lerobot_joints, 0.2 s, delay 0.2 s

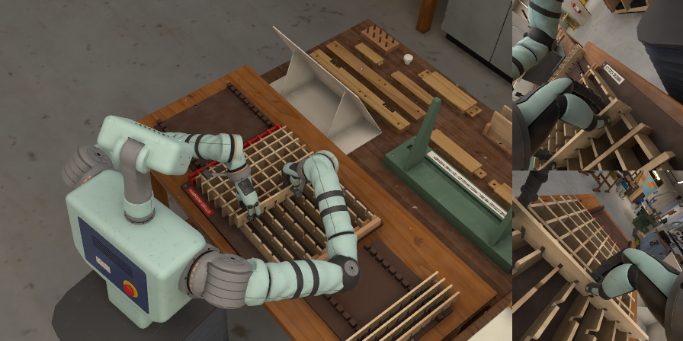R joints 59 43 -42 98 107 -84 -1, 495 -75 79, 0 1 -100, 18 98 1, 1, tips 13 31 104, 18 45 105, 4 45 105. L joints 56 24 -45 114 104 -100 12, 345 -45 81, 0 0 -100, 20 98 0, 12, tips 12 -27 105, 18 -51 106, 3 -52 106. Torso joints 249. Base. Camera -418 -753 1585, 46 41 -78, 66 -75 0
{"right_j1.pos": 59.0, "right_j2.pos": 43.2, "right_j3.pos": -41.8, "right_j4.pos": 97.7, "right_j5.pos": 107.4, "right_j6.pos": -84.2, "right_j7.pos": -1.3, "right_grip.pos": 2, "right_thumb_x.pos": 13.2, "right_thumb_y.pos": 31.1, "right_thumb_z.pos": 104.4, "right_index_x.pos": 18.4, "right_index_y.pos": 45.5, "right_index_z.pos": 105.0, "right_middle_x.pos": 3.8, "right_middle_y.pos": 45.0, "right_middle_z.pos": 105.2, "left_j1.pos": 56.1, "left_j2.pos": 24.4, "left_j3.pos": -44.7, "left_j4.pos": 114.3, "left_j5.pos": 104.2, "left_j6.pos": -100.0, "left_j7.pos": 12.0, "left_grip.pos": 14, "left_thumb_x.pos": 12.4, "left_thumb_y.pos": -27.0, "left_thumb_z.pos": 104.7, "left_index_x.pos": 18.0, "left_index_y.pos": -50.8, "left_index_z.pos": 106.1, "left_middle_x.pos": 2.9, "left_middle_y.pos": -51.7, "left_middle_z.pos": 105.8, "t1.pos": 249.1, "forward.pos": 0.0, "left.pos": 0.0, "turn_left.pos": 0.0}

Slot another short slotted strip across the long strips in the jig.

{"right_j1.pos": 59.1, "right_j2.pos": 43.2, "right_j3.pos": -41.8, "right_j4.pos": 97.7, "right_j5.pos": 107.5, "right_j6.pos": -84.3, "right_j7.pos": -1.3, "right_grip.pos": 0, "right_thumb_x.pos": 13.9, "right_thumb_y.pos": 41.4, "right_thumb_z.pos": 101.2, "right_index_x.pos": 17.0, "right_index_y.pos": 40.2, "right_index_z.pos": 102.8, "right_middle_x.pos": 3.9, "right_middle_y.pos": 39.5, "right_middle_z.pos": 102.5, "left_j1.pos": 55.9, "left_j2.pos": 24.4, "left_j3.pos": -44.8, "left_j4.pos": 114.1, "left_j5.pos": 104.0, "left_j6.pos": -100.0, "left_j7.pos": 11.7, "left_grip.pos": 0, "left_thumb_x.pos": 12.5, "left_thumb_y.pos": -33.3, "left_thumb_z.pos": 104.7, "left_index_x.pos": 18.0, "left_index_y.pos": -41.8, "left_index_z.pos": 106.1, "left_middle_x.pos": 3.0, "left_middle_y.pos": -44.1, "left_middle_z.pos": 105.8, "t1.pos": 249.1, "forward.pos": 0.1, "left.pos": 0.0, "turn_left.pos": 0.0}
